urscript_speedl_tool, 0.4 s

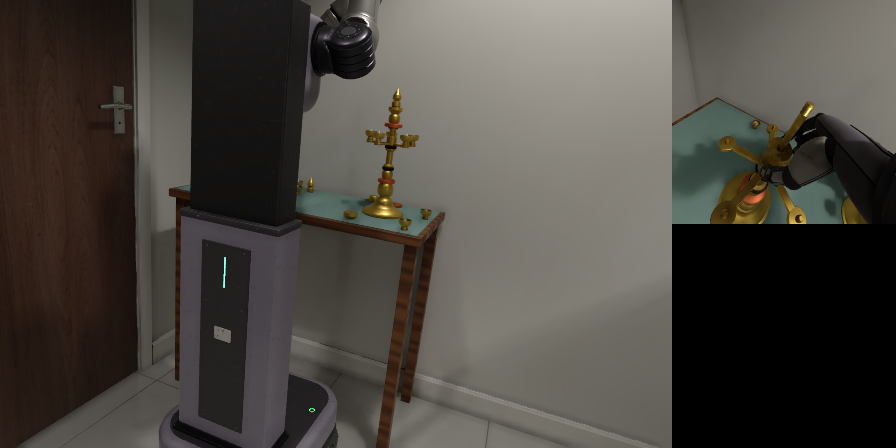R -186 61 1495, -38 90 20, 47 0 88, 24, tips 13 15 104, 13 64 105, 5 37 57, -8 35 51. Base. Camera 1089, 2 25 97, 100 -10 0

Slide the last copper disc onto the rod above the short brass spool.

speedl(in_tool([-0.049, 0.039, -0.034, 0.04, 0.04, -0.10]), a=5)
rq_move(108)
set_thumb([0.000, -0.042, 0.000])
set_index([0.000, 0.041, 0.000])
set_middle([0.000, -0.004, 0.012])
set_ring([0.000, -0.002, 0.005])
set_base([0.000, 0.000, 0.000])
